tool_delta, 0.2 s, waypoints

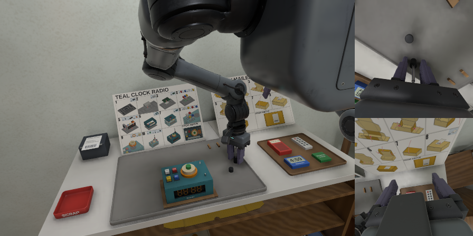R 420 343 909, -8 91 41, 98 0 18, 94. L 184 524 691, 0 100 0, -64 0 77, 34. Base. Camera 557, -4 42 91, 99 10 0

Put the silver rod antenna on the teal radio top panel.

R500499500500499500500 L499500499499500501466 B500500500
